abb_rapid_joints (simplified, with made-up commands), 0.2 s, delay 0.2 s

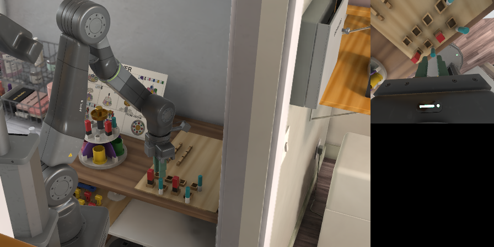R joints 39 28 113 0 39 15, 289 -269 100, 0 1 -100, -81 -59 0, 21. Torso joints 381. Base. Camera -1002 -455 1126, 84 7 -55, 9 -100 1
MoveAbsJ [39.0,28.2,112.8,0.4,39.2,14.8], v10, fine, tool0;
g_MoveTo 21.4;
Set_torso [381.0];
Set_base [0.0,0.0,0.0];

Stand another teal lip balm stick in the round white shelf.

MoveAbsJ [39.4,30.2,113.3,-0.1,36.4,14.8], v40, fine, tool0;
